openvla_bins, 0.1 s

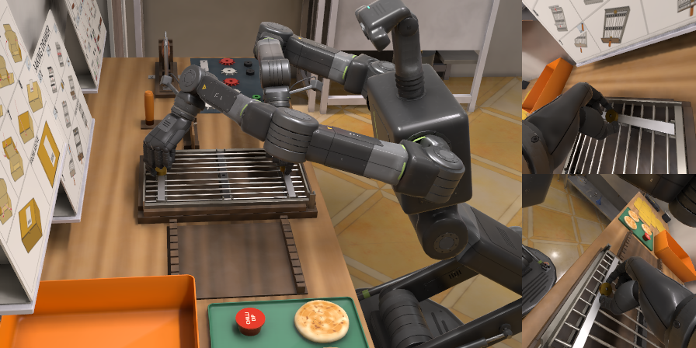R 59 -21 1739, -5 84 54, 18 54 -82, 15, tips 15 26 124, 15 68 125, 6 44 74, -10 40 66, -21 39 59. L -238 -15 1700, -5 84 54, 72 -34 60, 13, tips 15 -27 124, 15 -67 126, 6 -43 74, -10 -40 66, -21 -39 60. Base. Camera 1803, 5 -84 -54

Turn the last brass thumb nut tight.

128 127 128 126 146 139 28 128 129 128 128 128 128 128 128 128 128 128 128 128 128 128 128 128 128 126 145 141 0 128 127 128 128 126 128 128 128 128 128 128 128 128 128 128 128 128 128
